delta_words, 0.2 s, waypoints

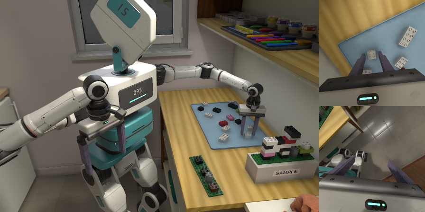R -187 512 627, 0 100 0, -64 0 -77, 128. L 477 745 1119, 0 100 0, -99 0 17, 50. Base. Camera 775, -1 45 89, 100 2 0

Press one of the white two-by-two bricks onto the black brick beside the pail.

R right 0 L down 7 tipaway 0 B500500500
